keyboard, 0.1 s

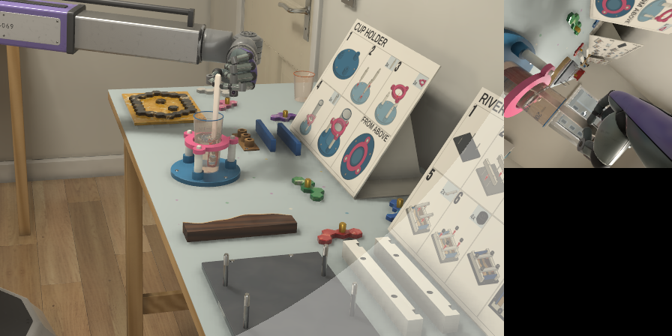R -54 471 1614, -70 2 -71, 71 0 -70, 0, tips 18 37 104, 19 58 104, 7 33 70, -8 29 64, -17 31 56. Base. Camera 659, 2 37 93, 100 -4 0

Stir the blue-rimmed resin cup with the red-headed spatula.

> a13 s7
